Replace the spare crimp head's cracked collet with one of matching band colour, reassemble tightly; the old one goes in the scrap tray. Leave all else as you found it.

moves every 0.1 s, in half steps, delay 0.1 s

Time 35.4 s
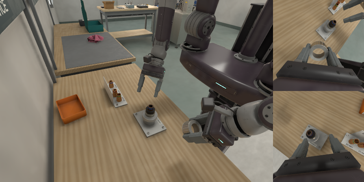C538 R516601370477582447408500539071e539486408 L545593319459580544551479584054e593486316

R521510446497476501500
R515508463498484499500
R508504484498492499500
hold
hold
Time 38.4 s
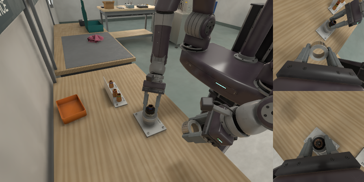C538 R519613357486581443403500524041e534498396 L545593319459580545551479584054e593486316

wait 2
R502474501
R501450503
R499440511500502500500
R495444524500508500500
R488472554500520500500
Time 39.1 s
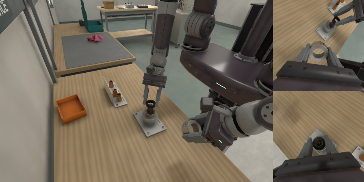C538 R518603359485581443403500526041e538490399 L545593319459580545551479584054e593486316

R482504585500530500500
R477520602500536500500
R478528604500538500500
R480542594502536501500
R484558576502532501500e464556538
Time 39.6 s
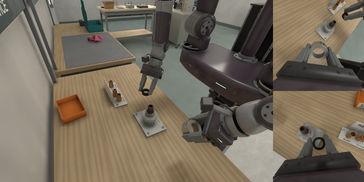C538 R513606382470580449415501552041e537490412 L545593319459580545551479584054e593486316

R490580549502520501500e458580524 Le489494490
R497592525e464594512 Le486492487
R500580509
R503562504
R504542502
